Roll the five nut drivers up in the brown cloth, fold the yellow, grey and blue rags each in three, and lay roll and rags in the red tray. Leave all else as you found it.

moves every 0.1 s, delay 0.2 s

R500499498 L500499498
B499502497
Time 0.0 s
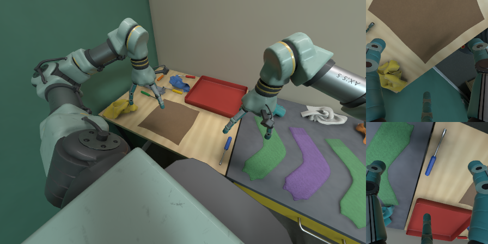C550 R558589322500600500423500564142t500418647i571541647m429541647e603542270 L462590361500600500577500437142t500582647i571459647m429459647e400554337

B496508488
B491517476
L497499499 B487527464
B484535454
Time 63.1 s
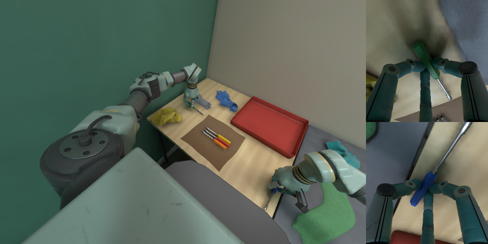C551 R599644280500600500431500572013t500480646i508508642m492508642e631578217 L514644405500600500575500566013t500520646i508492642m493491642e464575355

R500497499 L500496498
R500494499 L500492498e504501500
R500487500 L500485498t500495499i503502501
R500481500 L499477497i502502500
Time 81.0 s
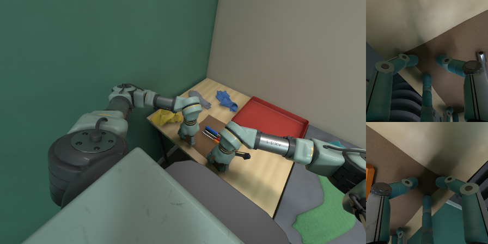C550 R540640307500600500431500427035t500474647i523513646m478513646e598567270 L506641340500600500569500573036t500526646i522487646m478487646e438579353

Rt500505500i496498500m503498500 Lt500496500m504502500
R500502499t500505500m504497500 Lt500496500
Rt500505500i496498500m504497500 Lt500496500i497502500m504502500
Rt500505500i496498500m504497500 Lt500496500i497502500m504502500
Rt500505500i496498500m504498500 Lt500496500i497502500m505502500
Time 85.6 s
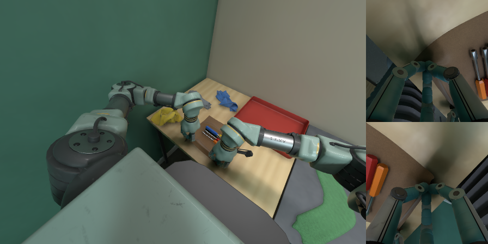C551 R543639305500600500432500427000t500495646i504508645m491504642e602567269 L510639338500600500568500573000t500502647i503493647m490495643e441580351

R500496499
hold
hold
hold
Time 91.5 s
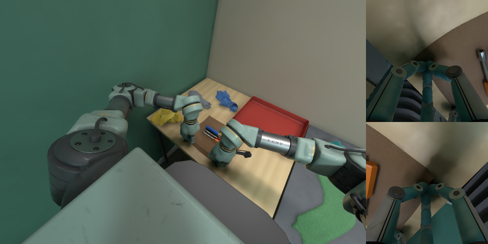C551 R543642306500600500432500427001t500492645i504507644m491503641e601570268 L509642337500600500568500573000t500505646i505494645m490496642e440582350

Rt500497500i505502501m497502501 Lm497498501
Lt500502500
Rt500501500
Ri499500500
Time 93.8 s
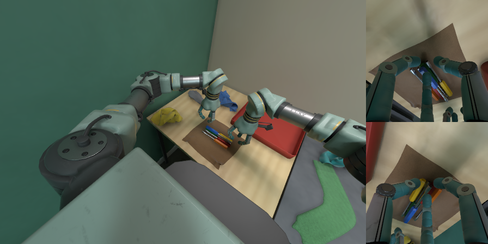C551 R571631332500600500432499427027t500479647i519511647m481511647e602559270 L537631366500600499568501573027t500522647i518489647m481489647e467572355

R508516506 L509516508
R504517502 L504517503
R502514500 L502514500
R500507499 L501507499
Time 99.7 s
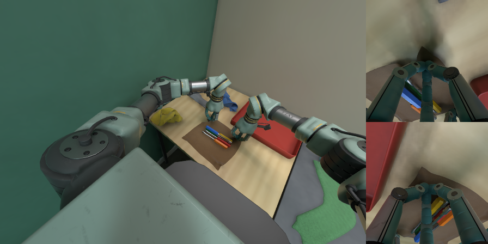C551 R576641338500600500432500427000t500496646i503506645m493503642e597565272 L544640372500600500568500573000t500502647i503493647m493496644e476577353

R494486493 L492483490
R494487492 L491484490
R494487492t500517489i480484483m516492490 L491484489
R495489492t500511494i488489491m508497496 L492486490
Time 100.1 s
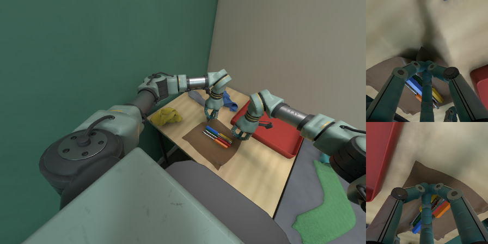C551 R574636337500600500432500426000t500496646i503506645m493503642e599562272 L542634370500600500568500573000t500502647i503493647m493496644e472574354

R495491493t500504498i496494497m500502501 L493488491
R497494495t500501499i500496499m496504502
Ri499496498m497504502 L498496497
Rt500502498
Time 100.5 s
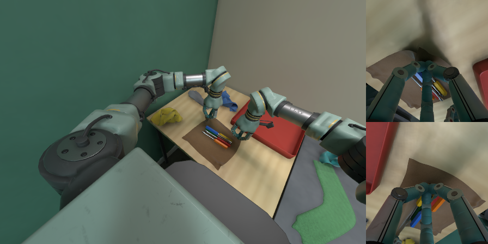C551 R573632334500600500432500427000t500495647i503506646m492503643e600559271 L539629367500600500568500573000t500502647i503493647m493496644e469572355

hold
hold
R501500500t500490500i509503501m498502502 L502501500
R502502502t500482500i517507501m491506502 L505505502
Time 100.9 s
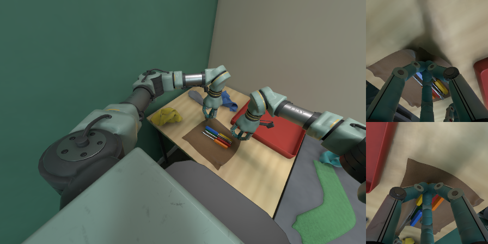C551 R572632334500600500432500427001t500494646i504506646m489507645e601559271 L538629366500600500568500573000t500502647i503493647m493496644e468571355

R503504504t500479500i520510501m487508501 L507509504
R504505505i514508501 L508510506
R504506505i507504500m494503500 L508511506
R504506505t500499500 L507511505
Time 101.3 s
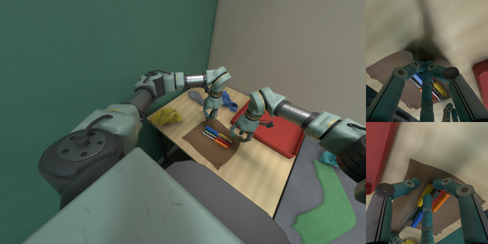C551 R573633336500600500432500427031t500475646i519513646m480512646e600560271 L540631368500600500568500573000t500502647i503493647m493496644e470572355

R504506504i501500500 L507512504
R503506503i500499500 L506512504
R503507502 L506513504
R502508501m500499500 L505513504
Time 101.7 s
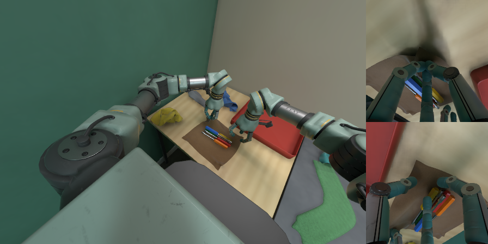C551 R575636338500600500432500427039t500472646i524515647m477514646e598561272 L543636370500600500568500573000t500502647i503493647m493496644e473574354

R502507501i500499500 L504512503
R501506500 L503510503
R501503499 L502506501
hold
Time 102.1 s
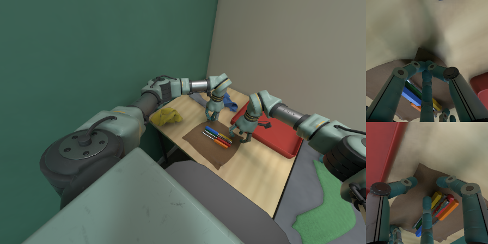C551 R575639339500600500432500427039t500472646i524514647m477514646e596563273 L544641372500600500568500573000t500502647i503493647m493496644e476577353

hold
R500499498
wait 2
R500502498
R499505498
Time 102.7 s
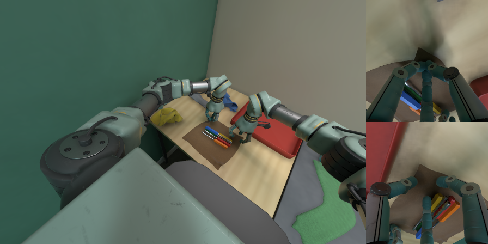C551 R575640339500600500432500427038t500472646i524514647m477513646e596564273 L545642373500600500568500573000t500502647i503493647m493496644e477578353

R498508498
R498509498
R498509498
R499508498
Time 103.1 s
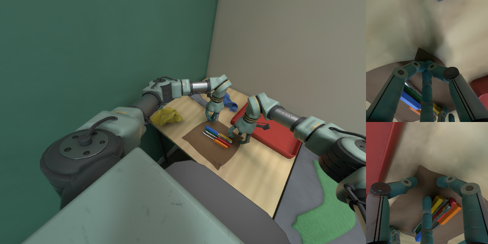C551 R575642339500600500432500427038t500472646i524514647m477513646e596565273 L545642373500600500568500573000t500502647i503493647m493496644e477578353

hold
Rt500502499i497498499m503499499
Rt500505499i493496498m507496498
Rt500508498i489494496m511494496
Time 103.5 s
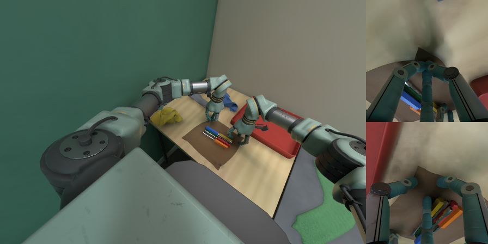C551 R575644339500600500432500427038t500472646i523513646m477513646e595567274 L545642373500600500568500573000t500502647i503493647m493496644e477578353

R500502498t500507498i490495497
Rt500504499i495497498m505497498
Rt500500501i500500501m500500501
Ri503502502m497502502
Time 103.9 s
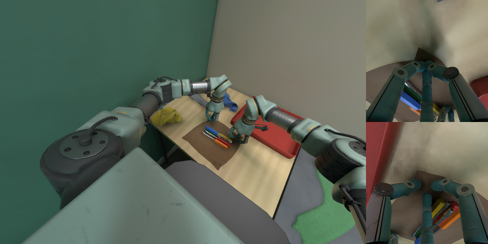C551 R575644339500600500432500427018t500480644i513508643m486508643e595567273 L545642373500600500568500573000t500502647i503493647m493496644e477578353

Rt500497502i504502502
Rt500501500i499499500m501499500
Rt500508497i490494495m510494495
Rt500515494i481489489m519489489
Rt500515493i481489488m519489488
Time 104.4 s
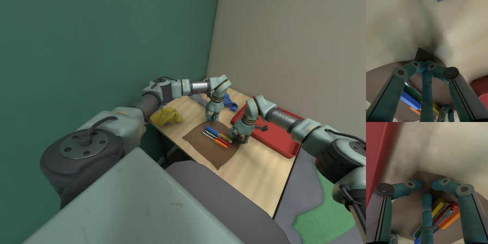C551 R575644339500600500432500427019t500481644i514508644m485508644e595567273 L545642373500600500568500573000t500502647i503493647m493496644e477578353

Rt500511495i486492491m514492491
Rt500511495i487493492
hold
Ri486492491m513492491
Rt500512494m514492491
hold
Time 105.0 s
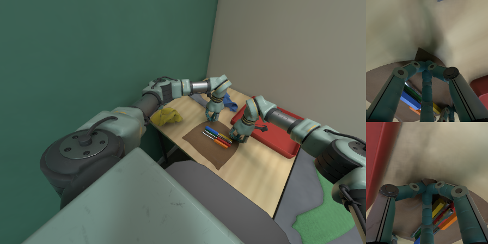C551 R575645339500600500432500427000t500489642i505503641m495503640e595568273 L545642373500600500568500573000t500502647i503493647m493496644e477578353

R500498498i485491490 L500498498
R499496497t500513493m515491490 L499495498
R499493497 L498492497
R498490497i484491489 L497490496
R498488497t500514493 L497489495
R498488496m516491489 L497489496
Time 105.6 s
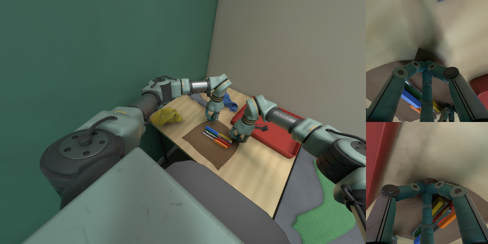C551 R575644339500600500432500427000t500489643i505503641m495503641e595567273 L544641372500600500568500573000t500502647i503493647m493496644e476577353

R499488496 L497489496
R499489496t500515492i483490488 L498491496
R499491497m517490488 L498492496
R499494498 L499494497
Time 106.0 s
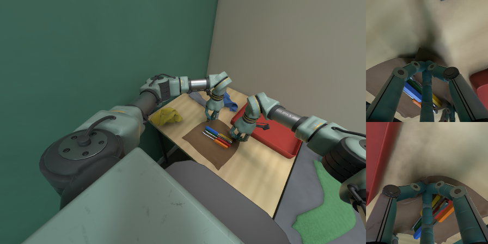C551 R574640338500600500432500427000t500489644i505503642m495503642e597565273 L543637371500600500568500573000t500502647i503493647m493496644e475575354

Ri482489487
Rt500516491
hold
Rm518489487
R499498497 L499497498
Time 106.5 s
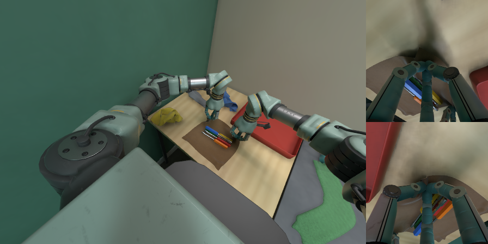C551 R574638338500600500432500427000t500490644i505503643m495503642e597563273 L543636371500600500568500573000t500502647i503493647m493496644e474574354

R498495495502500498500 L497495496502500499500
R497492493503500497500m518489486 L493491494503500497500
R496490491505500495500t500517490i481489486 L490488492505500495500e482504501
R495490489506500495500 L489487491506500494500
R495490488507500494500 L488488489507500494500
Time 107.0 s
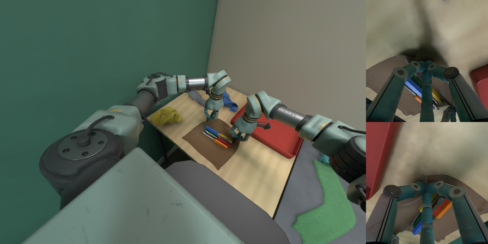C551 R573637336502600502432503427000t500489644i505503643m495503643e598562272 L542634370502600502568497573000t500502647i503493647m493496644e472574354

R494491487507500493500 L487490488507500493500
R493493487508500492500 L486493488508500492500
R491495486509500491500 L486496487509500492500
R490498486510500491500 L486499486510500491500
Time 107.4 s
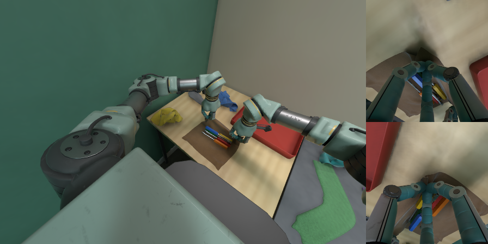C551 R571634333510599511433515427000t500489644i505503643m495503643e602559269 L538631367510599511567485572000t500502648i503493647m493496644e463576354

R490499486510500491500 L486501486510500491500
R490501486510500491500 L486504486510500491500
R489502486510500491500 L487506486509500491500
R489504486509500491500 L488507486509500491500
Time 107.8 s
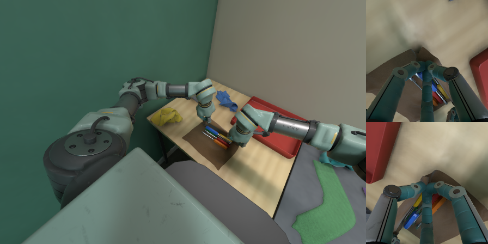C551 R568633329521595523436531430000t500489645i505503643m495503643e604558268 L533631363521595523565469569000t500502648i503493647m493496644e452579353

R489504487509501492500 L490507487509500492500e481495498
R491505489507500493500e489496509 L492506489508500493500e488471507
R493504490506500494500e488492509 L495505491506501494500e498453513
R495503492505500495500e488491509 L495504493503500496500e506445514
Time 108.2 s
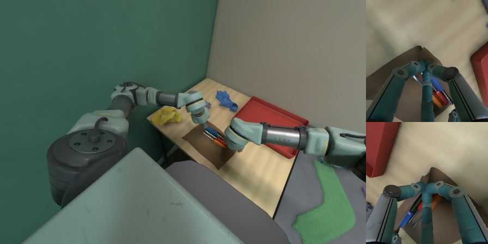C551 R565635325531589534439546435000t500489645i505503643m495503643e602557270 L529634359531589534561454565000t500502648i503493647m493496644e443582350

R496502494504500497500e491495507 L495502496e508459509
Le506476505
hold
hold
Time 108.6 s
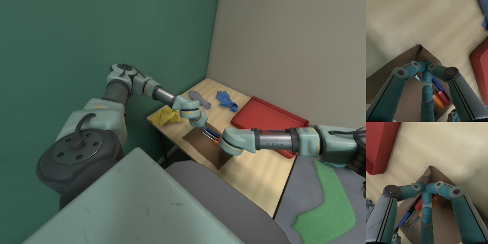C551 R563636323536585539442553438000t500489645i505503643m495503643e598554273 L528635357535586537558448563000t500502648i503493648m493496644e443564355

R500498498
L499498499501500500500
hold
hold
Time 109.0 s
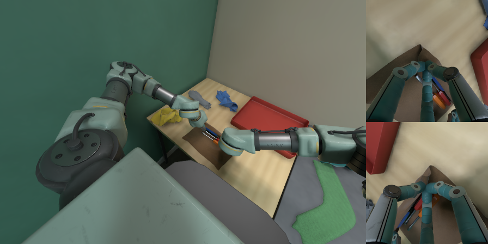C551 R563636323536585539442553438000t500489645i505503643m495503643e598554273 L528635357535586537558449563000t500502648i503493648m493496644e443562355

L500499499
hold
hold
R499500497499500500500 L499500497499500501500
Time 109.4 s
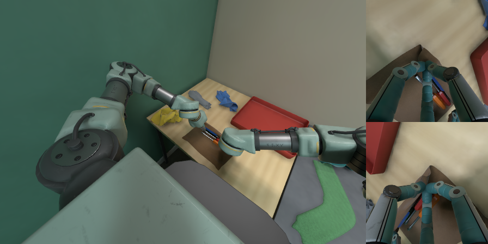C551 R563636323536585539442553438000t500489645i505503643m495503643e598554273 L527635357535586538558448563000t500502648i503493648m493496644e443562355

R498500496498501501500 L497501495498500503500
R496501495 L495502494497500504500
R496501494498501502500 L495502494497500504500
R496501493498500502500 L495502494496500503500
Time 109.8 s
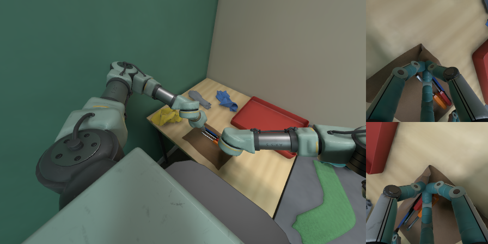C551 R562637322536586538442552437000t500489645i505503643m495503643e598554273 L527636356534587536559450563000t500502648i503493648m493496644e444562355

R496501494498500502500 L495502494496500503500t500476484
R496501495498500502500 L496502494497500503500
R497501495498500502500 L496502495498500503500
L498501496498500503500t500483488i479518482m517509489
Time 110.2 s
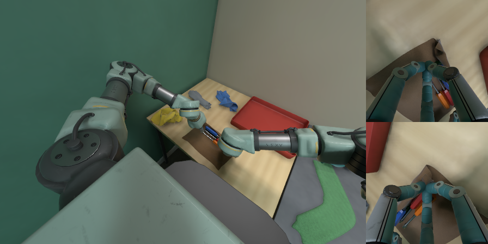C551 R561638321534587535440549436000t500489645i505503643m495503643e598555273 L525637354530590532561456566000t500502648i503493647m493496644e444562355

Lt500484488
Lt500483487i478518481m517509488
R499498499 Lt500484489i480516483m515507490
Lt500491494i488510491m507502496
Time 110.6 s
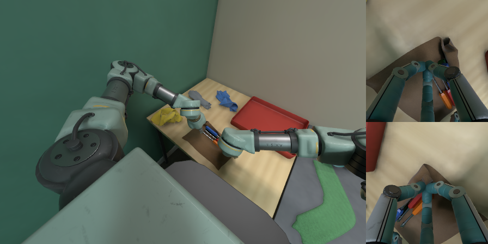C551 R560638320533588534440547435000t500489645i505503643m495503643e598555273 L524638354527591530563459567000t500504647i503494647m493497644e444562355

Lt500498498i496505497m499497501
hold
Li496504497m499497501
hold
Lt500497498m501499500
